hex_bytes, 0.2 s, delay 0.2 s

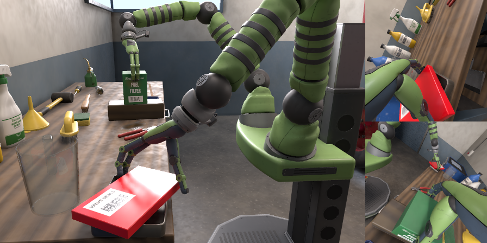R -206 190 1305, 0 100 0, 20 0 -98, 107, tips 14 -18 143, 23 104 144, 6 104 144. L -70 335 618, -20 91 -37, 89 2 -45, 118, tips 15 40 134, 23 -124 134, 6 -124 134. Camera 374, 0 29 96, 100 0 0

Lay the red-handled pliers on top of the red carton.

8007FA80980080080011380C7FB7F080080080080080080080A7ED7FB800800800000800800800800800800800800800
